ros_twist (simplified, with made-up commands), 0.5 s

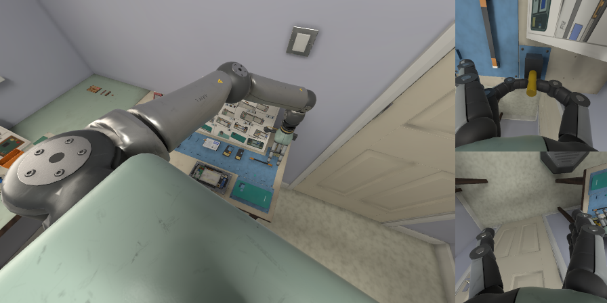R 396 -399 1214, 0 0 -100, 0 100 0, 126, tips 0 -75 145, 23 74 147, 0 74 147, -23 74 147. L 613 55 840, -3 -1 -100, 98 18 -3, 8, tips 0 15 129, 23 -93 137, 0 -10 130, -23 -91 139. Base. Head 33 58. Camera 113 35 1503, 44 29 -85, 55 -84 0

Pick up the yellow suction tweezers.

right_twist: {linear: {x: 0.000, y: 0.000, z: 0.000}, angular: {x: 0.00, y: 0.00, z: 0.00}}
right_gripper: {position: 0.126}
right_thumb: {thumb_x: 0.000, thumb_y: 0.000, thumb_z: 0.000}
right_index: {index_x: 0.000, index_y: 0.000, index_z: 0.000}
right_middle: {middle_x: 0.000, middle_y: 0.000, middle_z: 0.000}
right_ring: {ring_x: 0.000, ring_y: 0.000, ring_z: 0.000}
left_twist: {linear: {x: -0.001, y: 0.001, z: 0.027}, angular: {x: 0.00, y: 0.00, z: 0.00}}
left_gripper: {position: 0.000}
left_thumb: {thumb_x: 0.000, thumb_y: 0.000, thumb_z: 0.000}
left_index: {index_x: 0.000, index_y: 0.003, index_z: 0.001}
left_middle: {middle_x: 0.000, middle_y: 0.000, middle_z: -0.002}
left_ring: {ring_x: 0.000, ring_y: 0.015, ring_z: 0.008}
cmd_vel: {linear: {x: 0.000, y: 0.000}, angular: {z: 0.000}}
head: {pan: 0.00, tilt: 0.00}
